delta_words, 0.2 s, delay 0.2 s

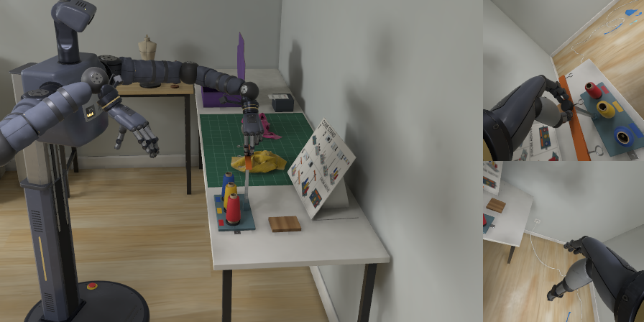R -286 655 1472, 0 100 0, 96 0 -26, 96, tips 15 -12 123, 21 106 124, 4 106 125, -13 107 122, -28 104 102. L 43 851 1920, 0 100 0, -13 0 99, 25, tips 16 -27 124, 23 -67 125, 5 -67 126, -10 -43 56, -22 -41 51. Base. Camera 1903, 1 42 91, 100 -2 0

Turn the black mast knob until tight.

R right 0 L right 1 up 9 away 1 ccw 32 open 9t500505500i500495500m501496500r500504506l501503505
